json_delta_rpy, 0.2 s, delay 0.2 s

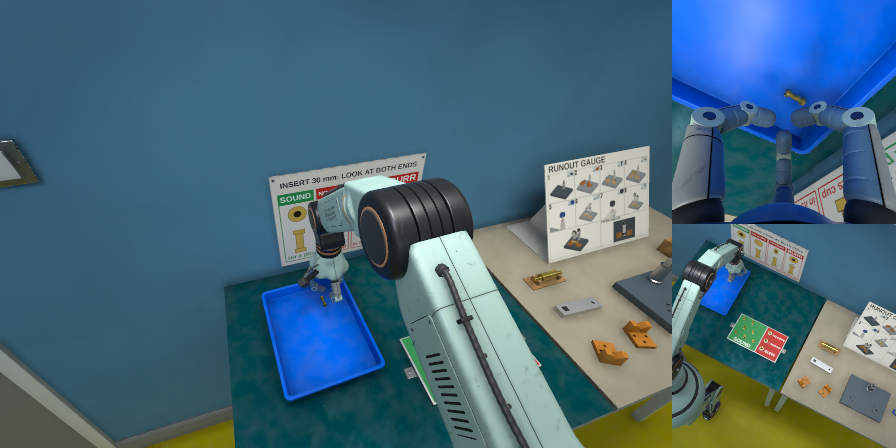R 593 28 52, -1 0 -100, 100 6 -1, 19, tips 0 -18 132, 15 8 132, -14 8 132. Base. Camera 54 184 732, 74 -24 -63, -31 -95 0

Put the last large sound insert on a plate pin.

{"arm": {"position": {"x": -2.0, "y": 4.1, "z": -15.3}, "rotation": {"roll": -0.2, "pitch": 1.1, "yaw": -0.1}, "grip": 0.14}}
